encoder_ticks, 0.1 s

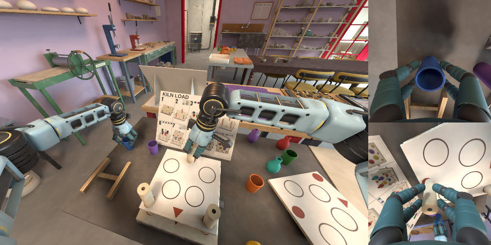R joints 104 27 -91 105 -80 83 109, 429 -8 187, 8 15 -99, -87 50 0, 12, tips 18 -15 129, 19 13 129, -19 22 131, -19 -21 131. L joints 89 51 -98 72 -88 82 -70, 558 353 53, 0 0 -100, -1 -100 0, 37, tips 19 26 131, 19 -27 131, -19 -27 131, -19 27 131. Torso joints 620. Base. Camera 139 9 551, 77 7 -63, 9 -100 0
3227,2353,1015,3247,1137,2987,3284,12,18,-15,129,19,13,129,-19,22,131,-19,-21,131,3056,2627,938,2862,1047,2976,1252,37,19,26,131,19,-27,131,-19,-27,131,-19,27,131,620,0,0,2048

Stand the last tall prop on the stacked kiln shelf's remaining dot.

3227,2353,1015,3247,1137,2987,3284,42,18,-30,131,19,30,132,-19,30,131,-19,-30,131,3056,2627,938,2862,1047,2976,1252,28,19,20,132,19,-22,131,-19,-22,131,-19,22,131,620,0,0,2048
